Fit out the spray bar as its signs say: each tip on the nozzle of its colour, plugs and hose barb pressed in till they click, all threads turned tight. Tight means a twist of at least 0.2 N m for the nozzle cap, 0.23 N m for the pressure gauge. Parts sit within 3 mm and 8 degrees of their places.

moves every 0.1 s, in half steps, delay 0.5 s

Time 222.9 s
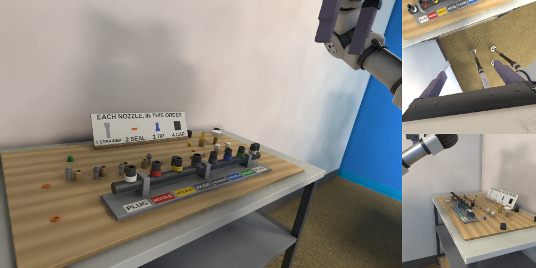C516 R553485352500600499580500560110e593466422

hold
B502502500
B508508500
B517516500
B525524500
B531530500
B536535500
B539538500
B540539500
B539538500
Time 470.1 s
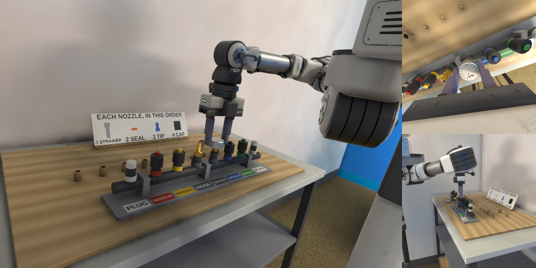C516 R517549405501600500596500529044e598487443

R500502500502620501500e500500500
R500502500502620501500e500490496
R500502500503620499500e497498501
R500502500503620499500e497498501
R500502500503620499500e497502503
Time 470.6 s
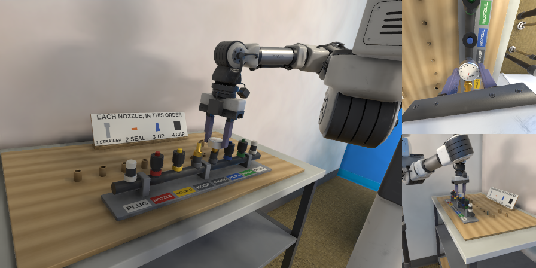C516 R517549405500600499568499426044e599481440

R500502500503622499500e498492499
R500502500503622499500e495502502
R501502498501620498500e496496500
R501502498501620498500e495502502
R501502498501620498500e494490498
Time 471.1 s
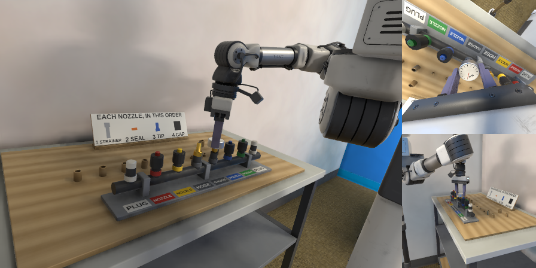C516 R517549405500600499474499403044e599481440

R500502500501620498500e495500502
R501502498501620498500e496494500
R501502498498612499510
R501502498498572499509
hold
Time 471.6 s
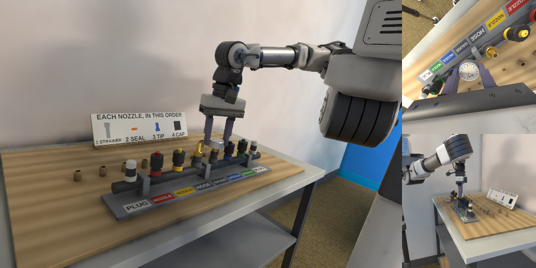C516 R517549405499600500400499493044e600480440

R500500500
R499498502500500500500
hold
hold
hold
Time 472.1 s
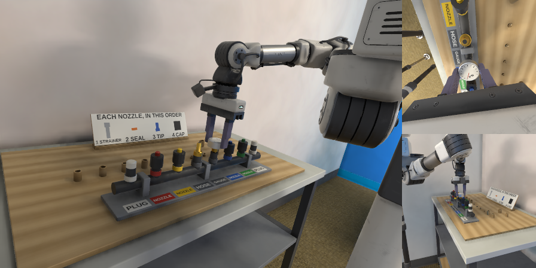C516 R517549405500600500430500572054e599477439

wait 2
R500500500500450500500
R500500500500400500500e497546518
R500502500500382500500
R500502500501380498500
R500500500501380498500
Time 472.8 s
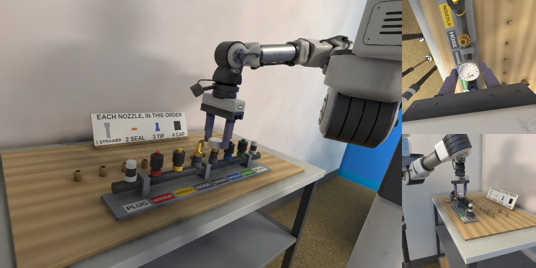C516 R517549405500600500431500572053e599477439

R500498500500380500500e495548513
R500500500500380500500
R500500500500378500500
R500500500500378500500
R500500500500380500500
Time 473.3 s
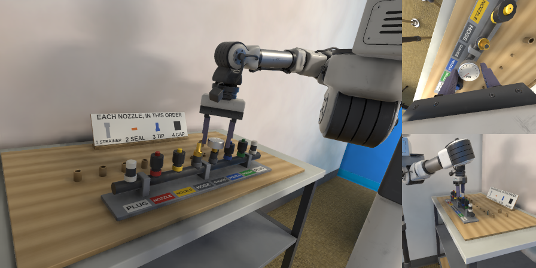C516 R517549405500600500401500489053e598488443

R500500500500380500500e489542506
R500500500500380500500e493518501
R500502500500380500500e501496498
R500500500501380498500
R500500500500380500500e496500498
